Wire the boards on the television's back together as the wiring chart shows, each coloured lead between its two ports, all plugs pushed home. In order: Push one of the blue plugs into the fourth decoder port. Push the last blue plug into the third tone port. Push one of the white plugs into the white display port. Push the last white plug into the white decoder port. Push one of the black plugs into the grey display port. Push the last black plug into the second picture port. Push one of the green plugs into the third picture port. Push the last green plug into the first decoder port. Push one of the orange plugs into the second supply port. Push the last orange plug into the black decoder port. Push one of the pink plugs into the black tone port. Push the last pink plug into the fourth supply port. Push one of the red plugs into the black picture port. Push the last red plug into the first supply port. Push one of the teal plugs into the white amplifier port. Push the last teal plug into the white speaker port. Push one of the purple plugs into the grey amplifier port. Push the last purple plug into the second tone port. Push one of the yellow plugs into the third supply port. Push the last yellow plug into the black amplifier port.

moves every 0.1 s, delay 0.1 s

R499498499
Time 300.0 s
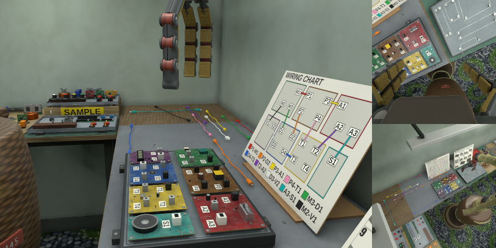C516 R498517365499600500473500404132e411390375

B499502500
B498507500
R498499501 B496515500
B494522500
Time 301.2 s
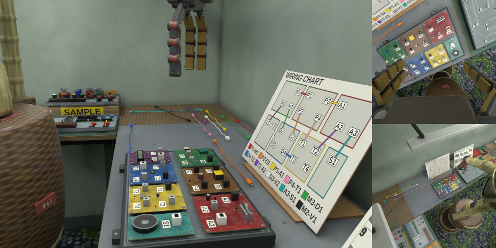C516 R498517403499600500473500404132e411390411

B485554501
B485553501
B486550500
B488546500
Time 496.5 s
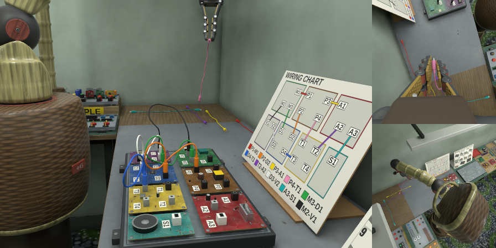C516 R522496548495596472401499512010e439413510

R509498434505502500500
R509499434505502500500
R509499434505502500500
R509500435505502499500
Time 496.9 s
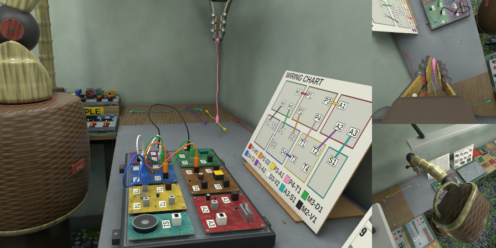C516 R526496520494598481401497515010e436405493

R509499435505502498500
R509499435505501498500
R509499434504501498500
R509499434504501498500
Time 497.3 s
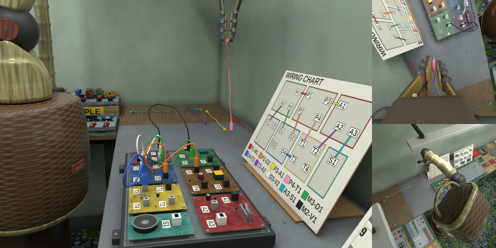C516 R531497491495599490402497517010e434402479

R509499434504500498500
R509501436503500498500
R508502439502501498500
R507505446501501498500
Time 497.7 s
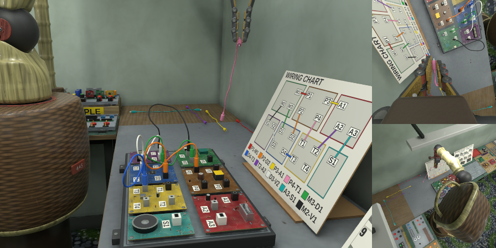C516 R535498463497600496402498518010e434401467

R506507453501500499500
R504509462
R504509469
R502508476
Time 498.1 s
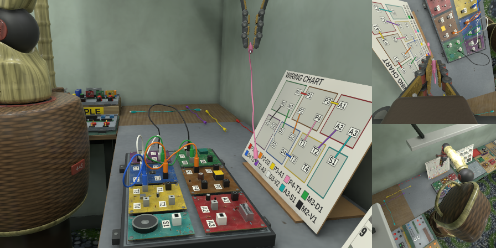C516 R538502444498600499402499518010e438404459

R501506482
R500502491
hold
hold
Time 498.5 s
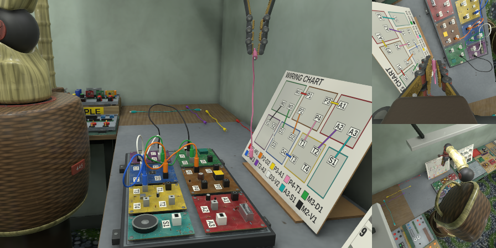C516 R539505438498600498402499518010e440406456

hold
hold
hold
R498498499
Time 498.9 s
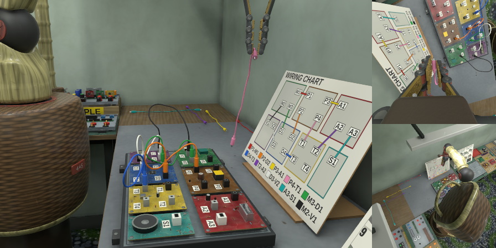C516 R539505438498600498402499518010e440405456

R497498499
hold
hold
hold
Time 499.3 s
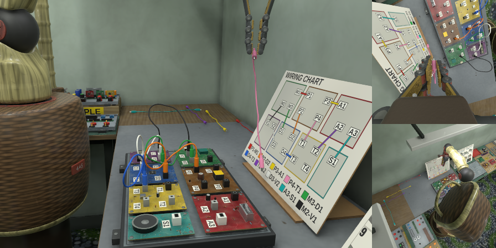C516 R539505438498600498402499518010e440405456

hold
hold
hold
hold
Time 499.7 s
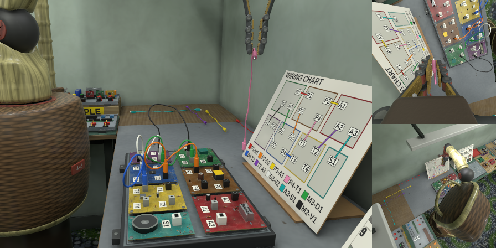C516 R539505438498600498402499518010e440405456

hold
hold
hold
hold
